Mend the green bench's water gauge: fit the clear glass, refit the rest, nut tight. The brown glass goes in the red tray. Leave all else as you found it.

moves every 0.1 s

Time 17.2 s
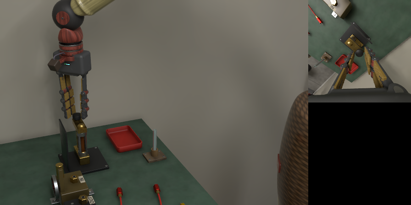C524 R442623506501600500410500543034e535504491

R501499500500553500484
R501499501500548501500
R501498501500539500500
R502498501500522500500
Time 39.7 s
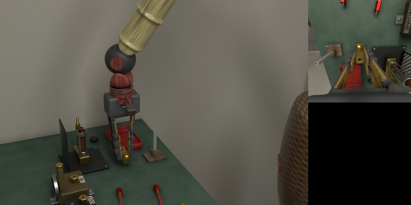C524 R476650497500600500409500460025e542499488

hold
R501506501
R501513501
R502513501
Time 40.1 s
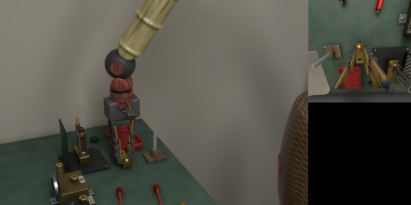C524 R476654497501600500409501460025e541501488

R501508501500500501516
hold
R502499500
hold
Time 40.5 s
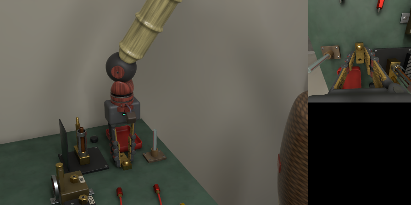C524 R476656497500600500409500460035e540502488

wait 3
R501498501
hold
hold
R501489500
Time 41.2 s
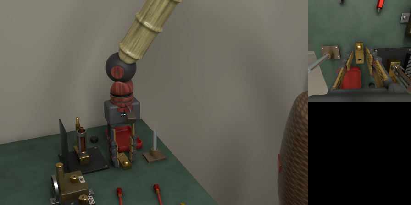C524 R476656498500600500409500460042e540503488

R501479500499502500497
R501474500497506500500
R502477501495511500500
R501479501493515500500
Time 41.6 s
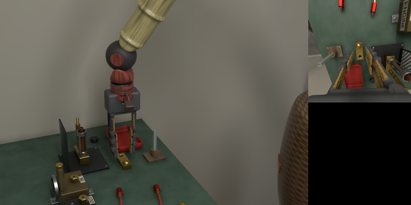C524 R476647497499600496405498468038e544497489

R501481500492516500500
R501482500492516500500
R501482500492516500500
R501482500492516500500
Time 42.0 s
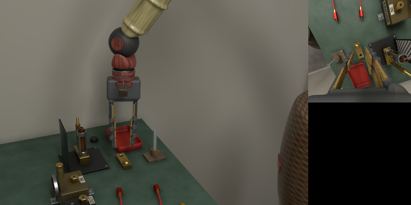C524 R476640497497599485400496492039e547492493

R500482500492516500500
R500482500492516500500
R500483500493516501500
R498483500493516501500
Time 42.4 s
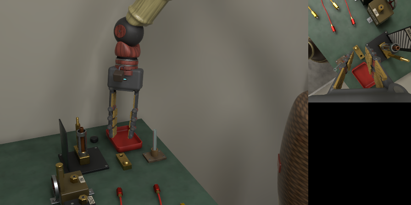C524 R475632497492597476401496517039e551488496

R496484500492516501500
R494485500492516502500
R492486500493516502500
R491487500493517503500
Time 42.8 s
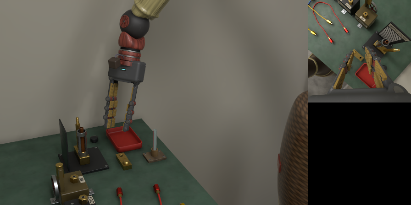C524 R472626497483593468409497540039e555485498

R489488500493516503500
R487489500494516504500
R484490500494516504500
R482492500494517505500
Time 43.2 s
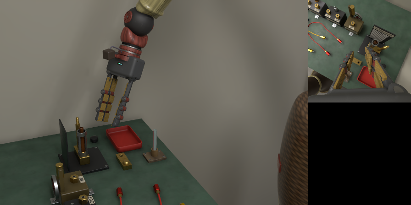C524 R466622497470589465421497562039e557484499

R481492500494517506500
R480493500495516506500
R479493500495516506500
R479494500495516506500
